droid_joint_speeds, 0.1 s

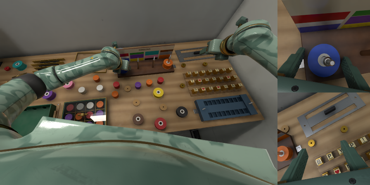R joints 58 52 -56 109 70 -90 -104, 563 -273 176, 57 1 -82, 1 -100 0, 65. L joints 48 36 -66 102 52 -86 -99, 525 161 43, 50 -5 -87, -9 -100 1, 72. Torso joints 353. Base. Camera 122 9 567, 43 6 -90, 14 -99 0

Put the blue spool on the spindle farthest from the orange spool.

[0.00, 0.00, 0.00, 0.00, 0.00, 0.00, 0.00, 0.41, 0.00, 0.00, 0.00, 0.00, 0.00, 0.00, 0.00, 0.30, 0.000, 0.000, 0.000, 0.00]
